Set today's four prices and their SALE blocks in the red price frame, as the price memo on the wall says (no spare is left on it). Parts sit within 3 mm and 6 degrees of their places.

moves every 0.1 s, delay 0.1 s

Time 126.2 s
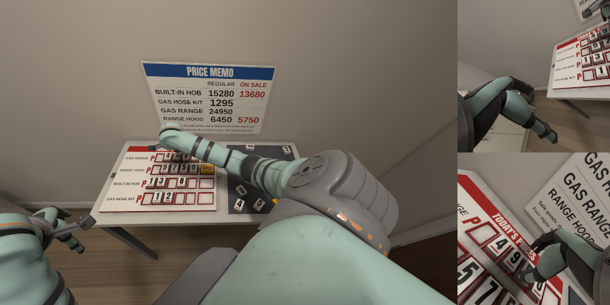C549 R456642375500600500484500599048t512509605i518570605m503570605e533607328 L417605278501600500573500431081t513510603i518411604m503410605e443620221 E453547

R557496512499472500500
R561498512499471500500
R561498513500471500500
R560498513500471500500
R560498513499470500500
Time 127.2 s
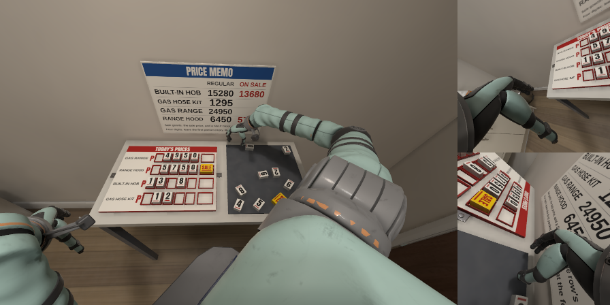C549 R519641389500600499406500533048t512509605i518570605m503570605e584580327 L416604278501600500573500431081t513510603i518411604m503410605e441620221 E453547

R531508505501484500500
R518510503500491499500
R509509501500496499500
R504506499500498499500
R501503498
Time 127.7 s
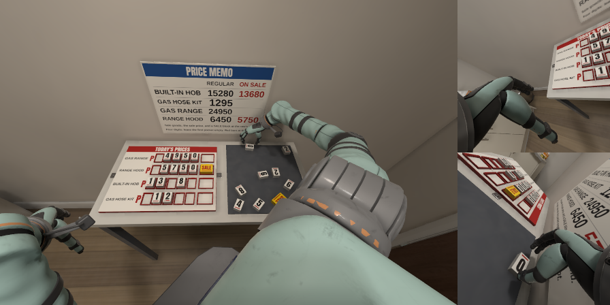C549 R531646392500600500401500512048t512509605i518570605m503570605e582584327 L416604278501600500573500431081t513510603i518411604m503410605e441620220 E453547

hold
hold
hold
R500503499
R500507499
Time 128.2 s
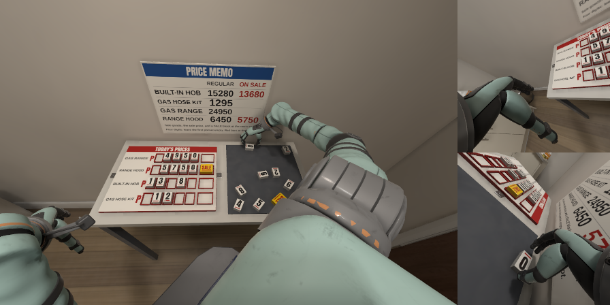C549 R531648392500600500401500512048t512509605i518570605m503570605e581585327 L416604278501600500573500431081t513510603i518411604m503410605e441620221 E453547

R500509498
R500509498t501502500i500498500m500498500
R500506498t501505500i500497500
R500503499t500503500i500498500m500498500
Rt500505500i500495500m500495500
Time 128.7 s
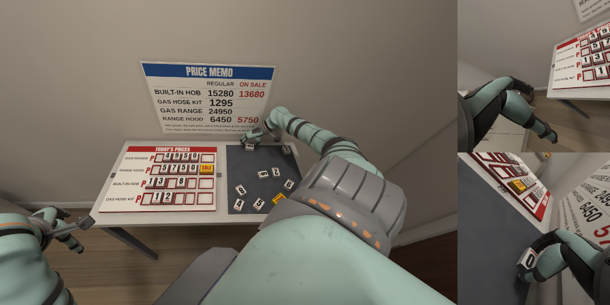C549 R531653392500600500401500512043t513512605i518568605m503568605e579588327 L416604278501600500573500431081t513510603i518411604m503410605e441620220 E453547

Rt500504500i500495500m500495500
Rt500507499m500498500
Rt501517496i499490498m500495498
Rt502526493i499484497m500492498
R500497498t502521495i499486497m500493498
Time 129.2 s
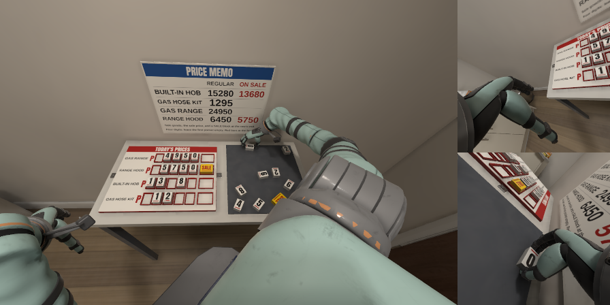C549 R531653392500600500401500512035t513517604i518564605m503564605e579588327 L416604278501600500573500431081t513510603i518411604m503410605e441620220 E453547

R500490498t501519495m500492498
R499482498t501516497i500489498m500493499
R495477495500496500500t501513497i500491498m500495499
R490476490500492500500t501510498i500492499m500496499
R481480483500485500500t500508498i500494499m500497499
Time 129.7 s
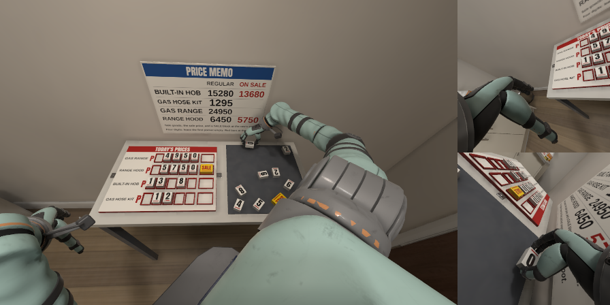C549 R529645390500600500400500506035t513516604i518564605m503564605e582583327 L416604278501600500573500431081t513510603i518411604m503410605e441620220 E453547

R472486476500478500500t500507499i500495499
R464491470500472501500
R458495465499467501500t501510499i500494500
R455497462499465500500t501512498i500493499m500496499
R454498461500464500500t501513498
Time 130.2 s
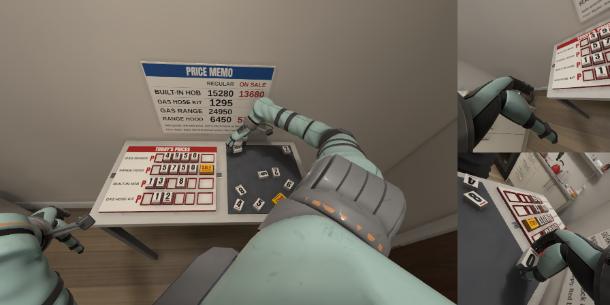C549 R509641374501600500411500454036t513515604i518564605m503564605e574585332 L416604278501600500573500431081t513510603i518411604m503410605e441620220 E453547

R454498461500464500500t501511498
R455498461499464500500
R455498462499465501500t500510498i500494499
R455498463500465501500
R457499463500466500500m501497500
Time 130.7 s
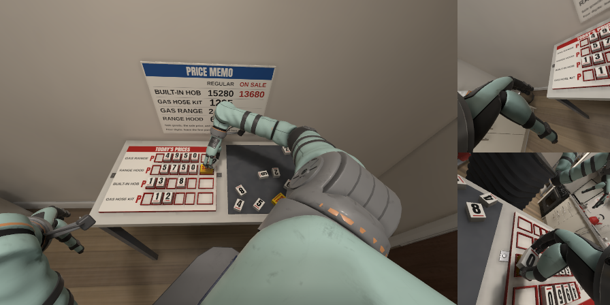C549 R484641353500600500460500408036t512515604i518564605m503564605e552590339 L416604278501600500573500431081t513510603i518411604m503410605e442620220 E453547

R460500465500469500500
R468502472500475500500
R477504480500482500500
R487506488500490500500
R494506493500495500500
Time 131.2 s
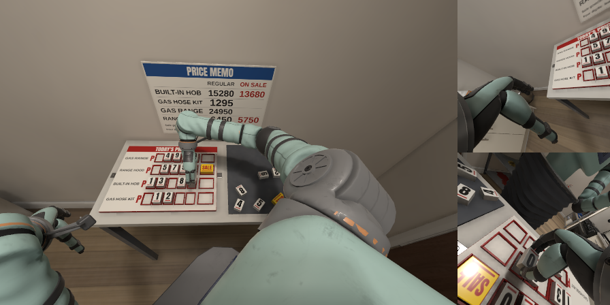C549 R469644341501600500501500400036t512516604i518564605m504564605e533592340 L417604278501600500573500431081t513510603i518411604m503410605e442620221 E453547

R498504497
R499502499500500501500t502509499
R500500499
hold
hold
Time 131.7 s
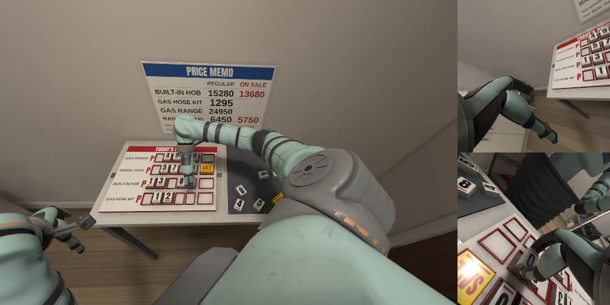C549 R468646340500600500503500400036t513515604i518564605m504564605e532593339 L417604278501600500573500431081t513510603i518411604m503410605e442620221 E453547

R501503499500501500500
R501508499
R500511498
R500510498
R500507499
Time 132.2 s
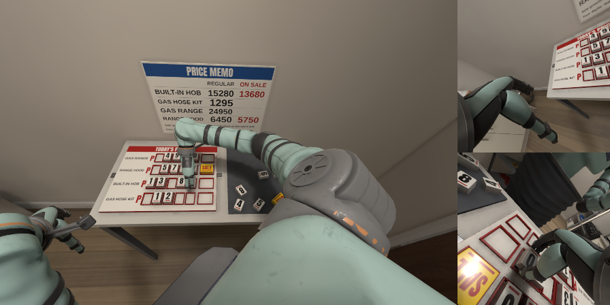C549 R468651340500600500502500400036t513515604i518564605m504564605e531596338 L417604278501600500573500431081t513510603i518411604m503410605e442620221 E453547

R500504499t500506499i499496499m500498499
Rt500502500i500499500m500499500
Rt500499500i500501500m500501501
Rt500499500i500502500m500502501
Rt500499500i500502500m500503501
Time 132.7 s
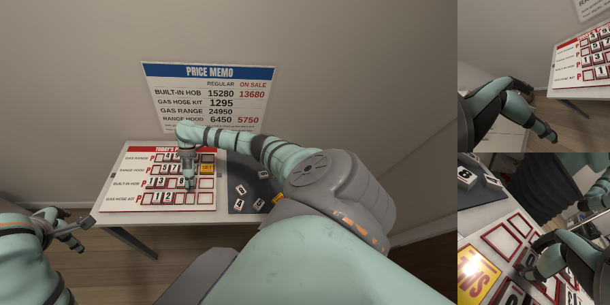C549 R468652340500600500502500400038t513513604i518565605m504564605e531596338 L417604278501600500573500431081t513510603i518411604m503410605e442620221 E453547

Rt500498500i500503500m500504501
Rt500495500i500504500m500507501
Rt500496500m500508501
Rm499508501
Rm499508501
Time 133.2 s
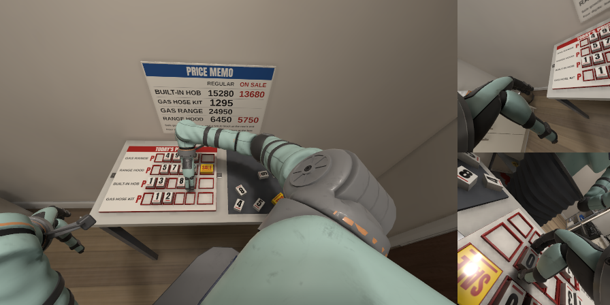C549 R468652340500600500502500400047t513509605i518569605m504568605e531596337 L417604278501600500573500431081t513510603i518411604m503410605e442620221 E453547

Rm499504501
Rm500499500
R500496499m500497500
R500490499
R501484499500501500500
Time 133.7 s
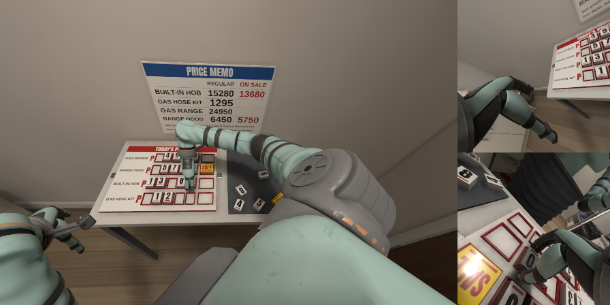C549 R468650340500600500502500400048t513509604i518569605m503570605e531595338 L417604278501600500573500431081t513510603i518411604m503410605e442620221 E453547

R507480499500504499500
R514479500500508500500
R527483503500514500500
R539488506500520500500e550496497
R551493507500526500500e563495489
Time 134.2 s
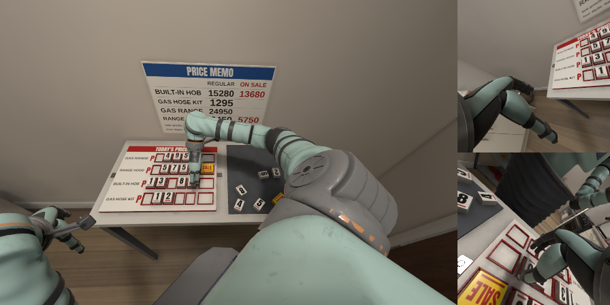C549 R480642342500600500481500402048t513509604i518569605m503570605e548591339 L417604278501600500573500431081t513510603i518411604m503410605e442620221 E453547

R559496508499531500500e571490482
R562498509499533500500e571485476
R562499509500532500500e566482470
R562499509500532500500e560480465
R562499509499533499500e553480461
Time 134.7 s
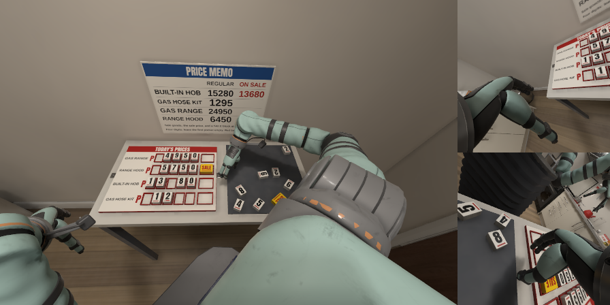C549 R513641347499600500428500430048t513509604i518569605m503570605e585583325 L416604278501600500573500431081t513510603i518411604m503410605e441620220 E453547

R561501509499532499500e545483459
R557503508500529499500e536488459
R546506506500523499500
R533509504500517499500
R519511502500510500500
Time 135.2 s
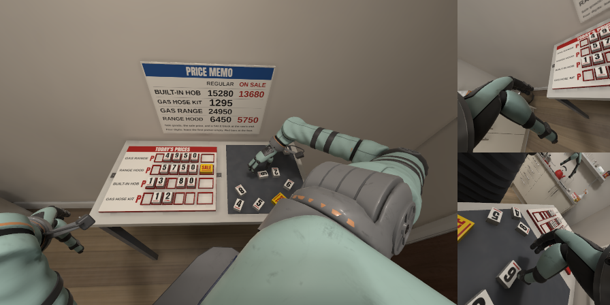C549 R540643352500600499404500473048t513509604i518569605m503570605e602578306 L416604278501600500573500431081t513510603i518411604m503410605e441620221 E453547

R509510500500505500500
R503507499
R500503499
hold
R500499499
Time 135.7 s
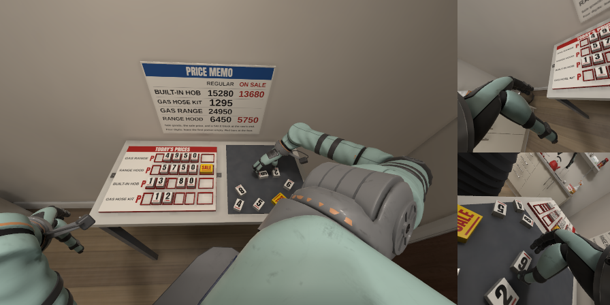C549 R542647352500600499403500477048t513509604i518569605m503570605e602580304 L416604278501600500573500431081t513510603i518411604m503410605e441620221 E453547

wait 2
R500503498
R500507498501501500500
R500509499
R500509499t500502500i500498500m500498500
R499506499t500505500i500497500
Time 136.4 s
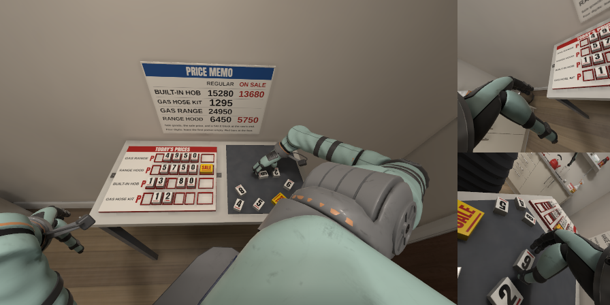C549 R542651352500600500403500478048t513509604i518569605m503570605e601583303 L416604278501600500573500431081t513510603i518411604m503410605e441620221 E453547

R499503499t500502500i500498500m500498500
R500501499t500505500i500495500m500495500
Rt500501500i500499500m500499500
Rt500511498i500493499m500496499
Rt501523495i499486497m500493498
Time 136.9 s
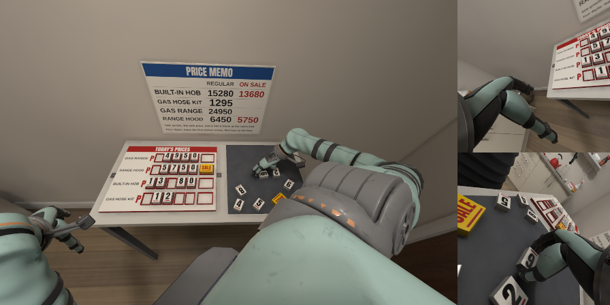C549 R542653352500600500403500478040t513513605i518565605m503566606e601584303 L416604278501600500573500431081t513510603i518411604m503410605e441620221 E453547

Rt502529492i499481496m500490497
R500497498t502524494i499483497
R500490498t502522494
R499482499500499500500t502518496i500487498m501493499
R493478498500497500500t501514497i500490498m501495499
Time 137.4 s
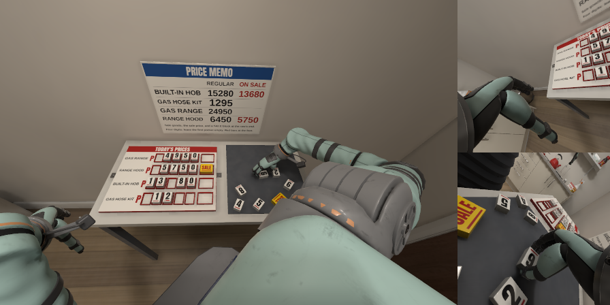C549 R542650352500600500403500477034t513516604i517563605m503564605e602581303 L416604278501600500573500431081t513510603i518411604m503410605e441620221 E453547

R485477497500494500500t501510498i500493499m501497500
R472481496500488500500t501507499i500495499
R459487493500483500500t501505499i500496499m500498499
R446492492500478500500t501504500i500497500m500498500
R437495491500474500500
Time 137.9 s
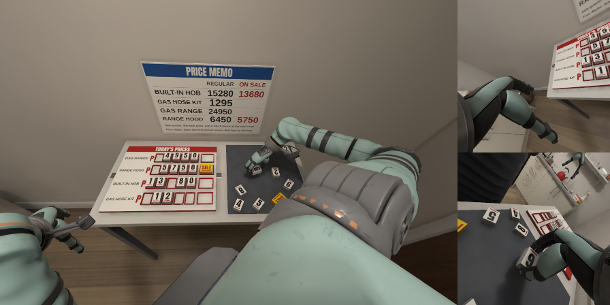C549 R527642350500600500410500457036t513515604i518563605m504564605e595579317 L416604278501600500573500431081t513510603i518411604m503410605e441620221 E453547

R433496490500472500500t500509499i499495499
R433497490500472501500t500510498i499494499m500497499
R433497490500472501500i500493499m500496499
R433497489500472501500t501508499i500494499e427522526
R433497489500472501500
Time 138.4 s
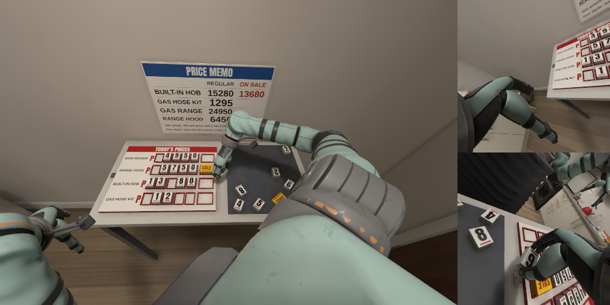C549 R491641345500600500444500417036t513515604i518563605m504564605e562590336 L416604278501600500573500431081t513510603i518411604m503410605e441620220 E453547

R433498489500472500500t501509499
R435498490501473500500m500497499
R439499491501475501500
R451501492501480501500
R466504494501486501500
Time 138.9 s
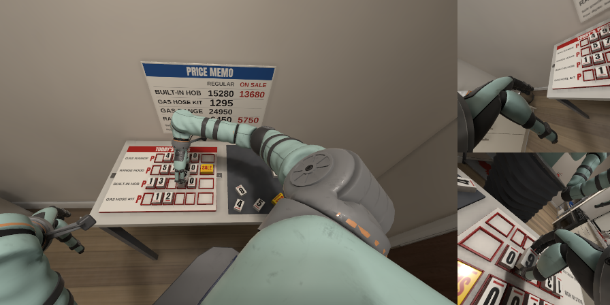C549 R457642340501600499492499400036t513515605i518563605m504564605e520591339 L417605278501600500573500431081t513510603i518411604m503410605e442620220 E453547

R481505496501492501500
R491505497501496501500
R497504498
R499502500
hold
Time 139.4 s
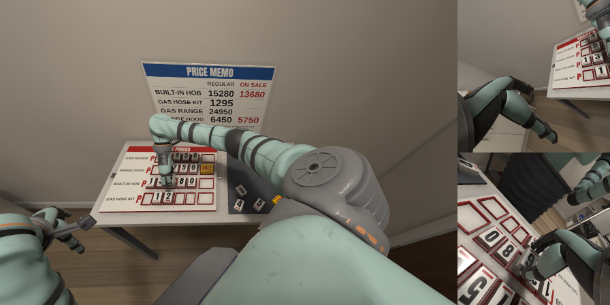C549 R449646339500600500504500400036t513515605i518563605m504564605e511591336 L417605278501600500573500431081t513510603i518411604m503410605e442620220 E453547

R500499499
hold
hold
R501503498
R501508498500501500500
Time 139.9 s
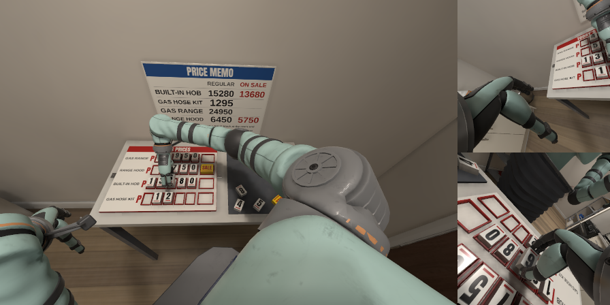C549 R449647339500600500503500400036t513515605i518563605m504564605e511591336 L417605278501600500573500431081t513510603i518411604m503410605e442620220 E453547

R500509498
R500509499
R500507499
R500504499t500506499i500496500m500498500
R501501499t500502500i500499500m500499500
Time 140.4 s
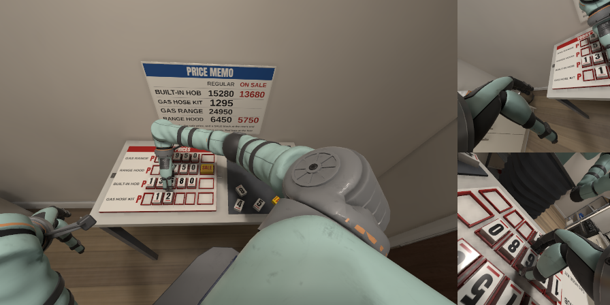C549 R448652339500600500502500400036t513515605i518563605m504564605e509593334 L417605278501600500573500431081t513510603i518411604m503410605e442620220 E453547

Rt500499500i500501500m500501500
Rt500499500i500501500m500502500
Rt500498500i500502500m500503500
Rt500498500i500503500m500504501
Rt500496500i500506500m500506501
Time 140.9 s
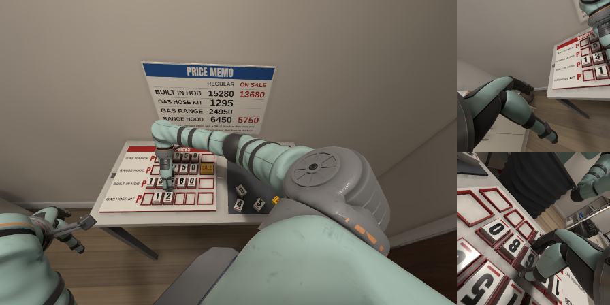C549 R448652339500600500502500400040t513512605i518565605m504564604e509593334 L417605278501600500573500431081t513510603i518411604m503410605e442620220 E453547

Rm500507501
Ri500503500m500508501
Rt500499500m500503500
hold
R500498498
R500496498
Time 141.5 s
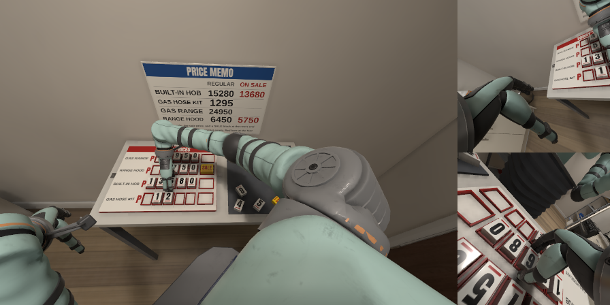C549 R448652339500600500502500400048t513509605i518570605m504570605e509593334 L417605278501600500573500431081t513510603i518411604m503410605e442620220 E453547

R500490498
R502484499500501500500
R507480498500504500500m500499500
R515480497500510500500
R528484495500518500500
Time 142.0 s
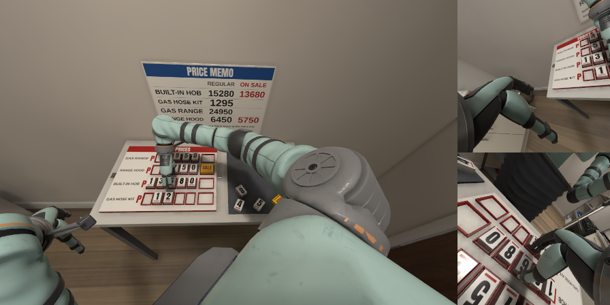C549 R452644339500600501495501400048t513509605i518570605m504570605e517592338 L417605278501600500573500431081t513510603i518411604m503410605e442620220 E453547

R541488492499527500500
R554493491499535500500e584510496
R563497490499541500500
R566498488499544500500
R566498488499545500500
